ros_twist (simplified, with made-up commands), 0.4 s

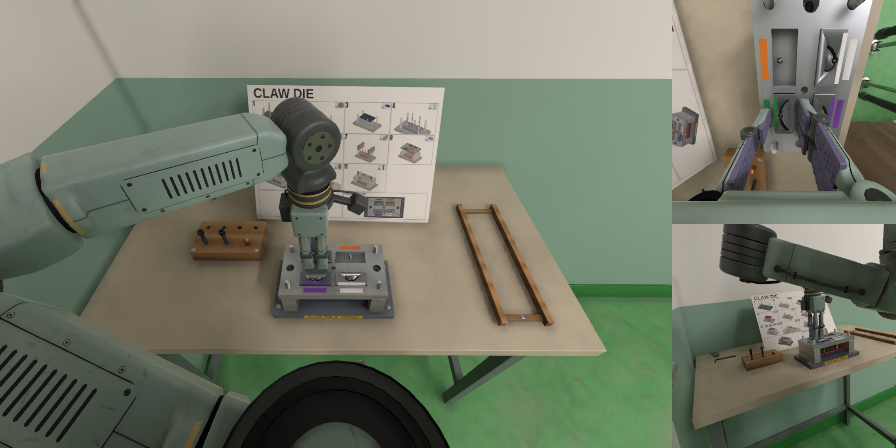R 553 38 100, 0 0 -100, -100 0 0, 34. Base. Head 0 49. Camera 234 0 545, 66 0 -76, 0 -100 0

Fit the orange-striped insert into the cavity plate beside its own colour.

twist: {linear: {x: 0.020, y: 0.051, z: 0.090}, angular: {x: -0.05, y: 0.00, z: 0.26}}
gripper: {position: 0.039}
cmd_vel: {linear: {x: 0.000, y: 0.000}, angular: {z: 0.000}}
head: {pan: 0.00, tilt: 0.00}
